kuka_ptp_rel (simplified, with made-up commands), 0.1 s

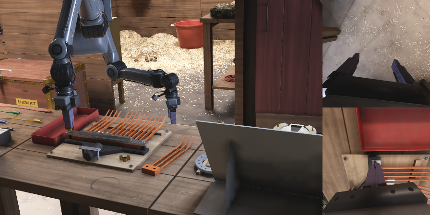R joints 1 138 -112 124 14 16 98, -72 -602 934, 0 0 -100, 35 94 0, 3. L joints 10 -9 -41 80 -5 -94 47, 385 -72 699, 0 0 -100, 0 100 0, 94. Torso joints 397. Base. Camera 143 -2182 1561, 8 93 -35, 99 -11 -6

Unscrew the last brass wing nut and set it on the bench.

R: PTP_REL {A1 -1.12, A2 -0.22, A3 0.06, A4 -0.03, A5 1.21, A6 0.06, A7 -8.13}
R: GRIP(0.0)
